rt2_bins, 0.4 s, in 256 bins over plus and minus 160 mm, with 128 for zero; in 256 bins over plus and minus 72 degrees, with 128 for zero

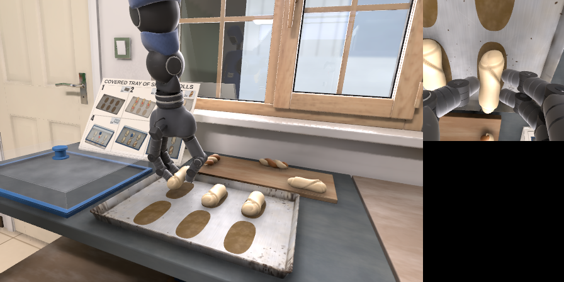R 414 -825 51, 17 -16 -97, 65 76 -1, 27, tips 0 -30 176, 15 20 177, -15 18 177. Base. Camera -160 -711 281, 92 -31 -24, -31 -95 5

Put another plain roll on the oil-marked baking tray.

0 127 129 112 138 135 127 234 128 125 129 128 130 129 128 130 129 128 128 128
